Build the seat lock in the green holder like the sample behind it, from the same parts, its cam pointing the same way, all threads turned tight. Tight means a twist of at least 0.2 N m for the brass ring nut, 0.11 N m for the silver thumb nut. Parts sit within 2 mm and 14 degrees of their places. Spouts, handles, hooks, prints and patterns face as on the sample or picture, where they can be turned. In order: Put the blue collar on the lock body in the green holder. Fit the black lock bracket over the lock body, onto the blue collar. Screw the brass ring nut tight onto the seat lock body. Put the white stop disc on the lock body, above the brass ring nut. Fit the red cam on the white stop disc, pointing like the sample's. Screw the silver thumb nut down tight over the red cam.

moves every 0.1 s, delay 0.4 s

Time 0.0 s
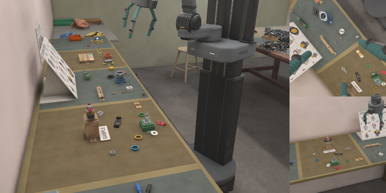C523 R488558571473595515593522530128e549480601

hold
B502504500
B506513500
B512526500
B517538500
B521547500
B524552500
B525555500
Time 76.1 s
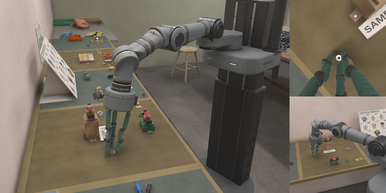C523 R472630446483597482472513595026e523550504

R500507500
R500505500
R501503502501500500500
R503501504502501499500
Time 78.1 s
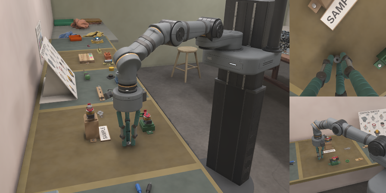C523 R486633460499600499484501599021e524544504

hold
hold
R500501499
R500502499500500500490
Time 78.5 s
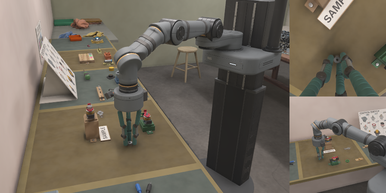C523 R486633461500600500485500599021e524545504

hold
R500501500
hold
hold
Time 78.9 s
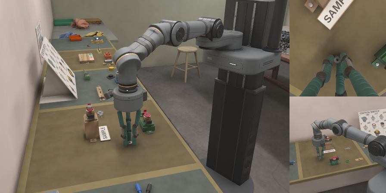C523 R486634461500600500485500599021e524545504

R500501500500500500492
hold
hold
R500495500
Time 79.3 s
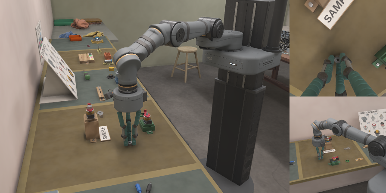C523 R486634461500600500485500599018e524546504

R501488501
R503477505500499500500
R506469512
R511467523500498500500
R517471532
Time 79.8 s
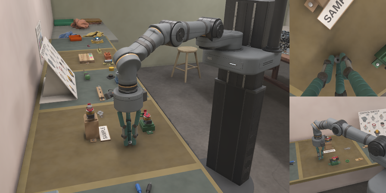C523 R486634461500600500485500599017e524545504

R520476537501497499500e508453531
R521481538501497499500e508462531
R519486536501497499500
R518491533501497498500
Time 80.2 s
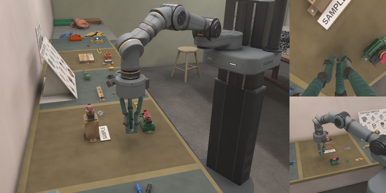C523 R489621466499600500483500599017e525528509

R515498527501497498500
R511503521501498499500
R506507512501498500500
R503509505
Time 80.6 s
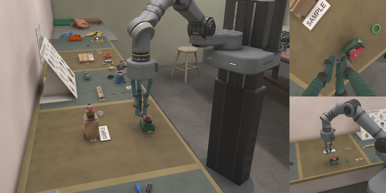C523 R497612481498600499479501598017e529509523

R501507502
R501504501
R500501500
hold
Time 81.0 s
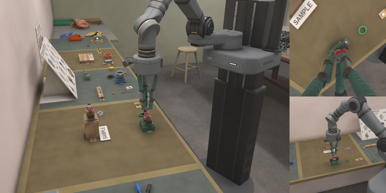C523 R502613491499600500475500597017e531504529

hold
hold
hold
hold
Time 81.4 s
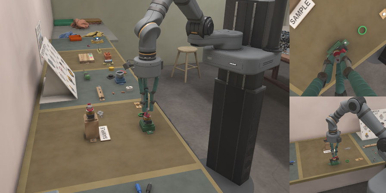C523 R502615491499600500475500597017e531505528

R500501500500500499500
R500503500
R500505500
R500506500
R500506500
R500506500
R500504500
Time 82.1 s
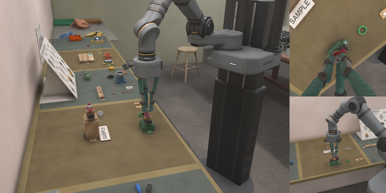C523 R502616491500600500475500597017e530505528

R500500500
hold
hold
hold
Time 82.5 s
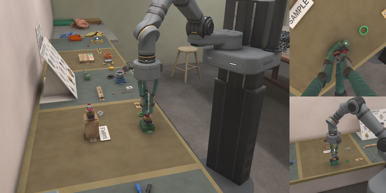C523 R502618491500600500475500597017e530506528

hold
hold
R500500500500523500500
R500500500500546500500
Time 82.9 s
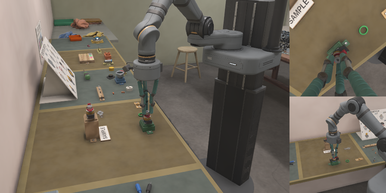C523 R502618491500600500475500597017e530506528

R500500500500554500500
R500500500501554500500
R500500500501554500500
R500500500500555500500
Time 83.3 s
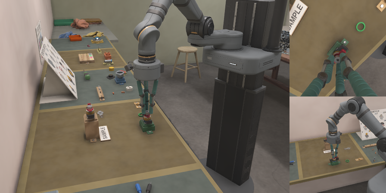C523 R502618491500600500498500600017e530506527

R500500500500555500500
R500500500500555500500
R500500500501555500500
R501500500501555500500
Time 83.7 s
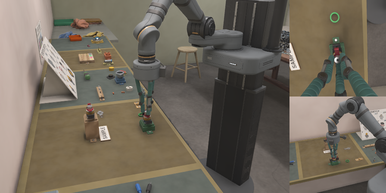C523 R502618491500600500572500569017e530505526

R501500500500555501500
R501500500500552500500
R500500500500539500500
R500500500500526500500
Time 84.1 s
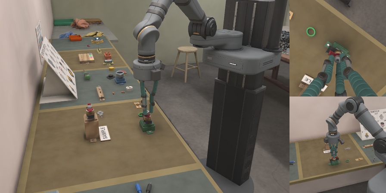C523 R502618491500600500600500493017e530505525

R500500500500519500500
R500500500500518500500
R500500500500518500500
R500500500501521500500
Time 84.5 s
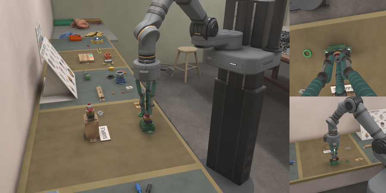C523 R502618491500600500574500432017e531504524

R500500500501533500500
R500501500500547500500
R500501500500554500500
R500501500500555500500
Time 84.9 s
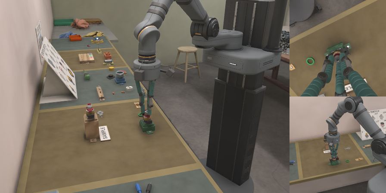C523 R502618491500600500552500414017e531504524

R500501500501554500500
R500501500501554500500
R500501500501555501500
R501501500500555501500
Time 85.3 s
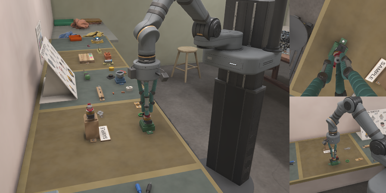C523 R502618491500600500494500400017e532503522

R500501500500555500500
R500501500501555500500
R500501499501555500500
R500501500500555500500
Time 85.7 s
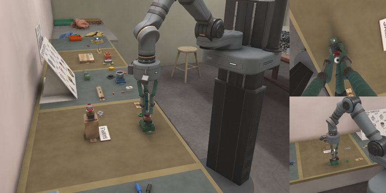C523 R502618491500600500422500437017e533503521

R500501500500555500500
R500501500501551500500
R500501499501531500500
R500501500500511500500
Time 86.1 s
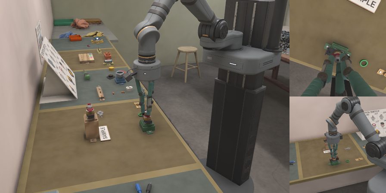C523 R502618491500600500403500526017e534503519

hold
hold
R500501500500500500510
R500501500500500500505
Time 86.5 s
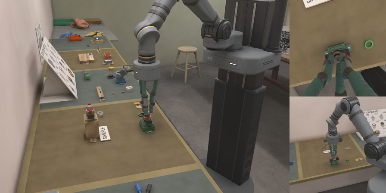C523 R502618491500600500433500574017e536504518

hold
R500500499
R500499500500496500500
R500496500500476500500
